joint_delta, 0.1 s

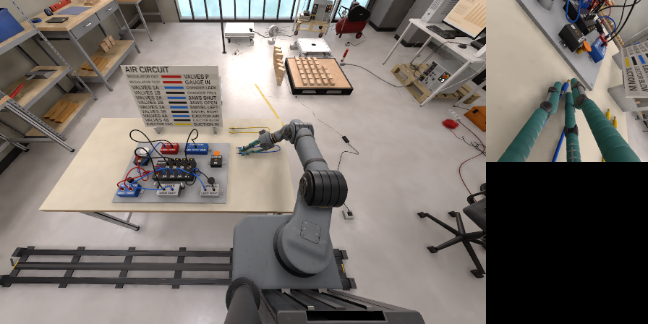R joints 24 -21 97 47 42 83 -76, 625 171 10, -8 86 -50, -4 50 87, 24. Torso joints 853. Base. Head 0 57. Camera 10 169 841, 54 0 -84, 0 -100 0

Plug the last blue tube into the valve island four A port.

R496505507490498500503501
